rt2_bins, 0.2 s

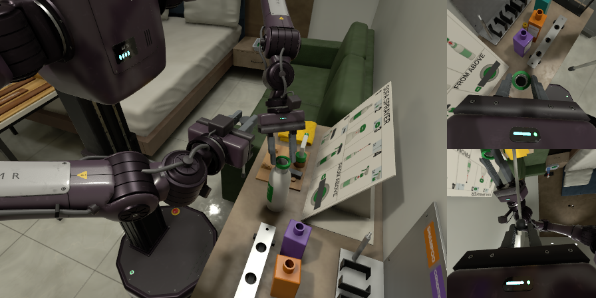R 427 -42 1203, 9 99 -12, -100 9 1, 25. L 498 48 1037, 30 -45 -84, -84 -54 -1, 40. Base. Camera 590 -450 1522, -35 65 -67, 90 44 -4

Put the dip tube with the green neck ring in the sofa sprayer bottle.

0 128 128 128 128 128 128 207 128 128 127 128 129 128 174 128 128 128
